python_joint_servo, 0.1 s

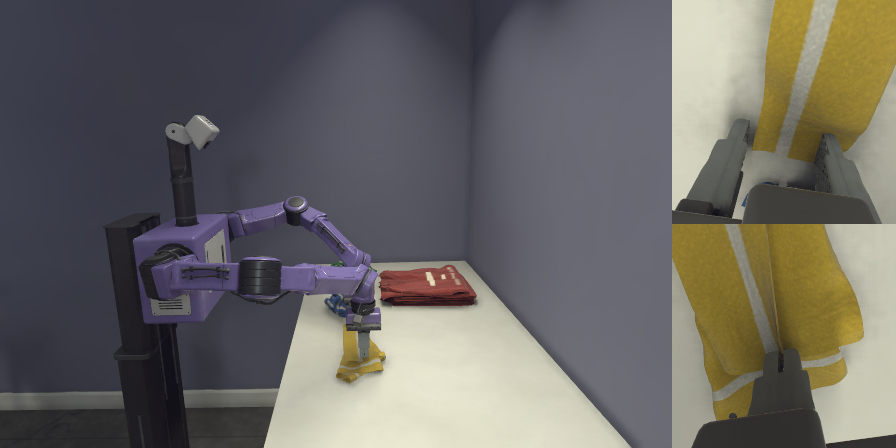R joints 99 29 67 82 -55 -87 -15, 565 -138 843, 0 0 -100, 100 -1 0, 2. L joints 103 24 55 82 -51 -75 -20, 558 130 814, 0 0 -100, -100 1 0, 51. Torso joints 701. Base. Camera 528 -1280 1456, -2 98 -21, 100 2 -3
right.servo_j([1.720, 0.509, 1.173, 1.431, -0.952, -1.511, -0.255])
right.gripper.move(0.002)
left.servo_j([1.802, 0.426, 0.964, 1.430, -0.888, -1.312, -0.346])
left.gripper.move(0.051)
torso.move(0.701)
base.move(0.000, 0.000, 0.000)

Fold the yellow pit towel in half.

right.servo_j([1.720, 0.509, 1.173, 1.429, -0.952, -1.512, -0.256])
right.gripper.move(0.000)
left.servo_j([1.801, 0.429, 0.961, 1.439, -0.895, -1.306, -0.343])
left.gripper.move(0.043)
